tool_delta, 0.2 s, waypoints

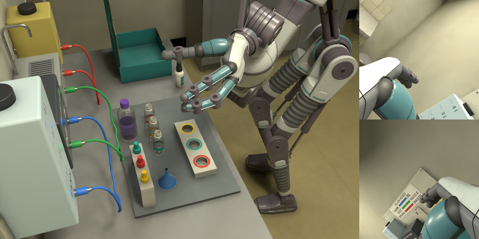R -152 411 1321, 19 3 -98, -96 -19 -19, 119, tips 21 -14 152, 30 130 154, 6 130 155. L -9 431 599, -96 11 -27, -28 -6 96, 119, tips 21 14 152, 30 -130 154, 6 -130 154. Base. Camera 901, -1 67 74, 100 2 0

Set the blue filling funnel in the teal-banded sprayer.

R502500501500500500500t500500500 L501499500500500500500 B469557548
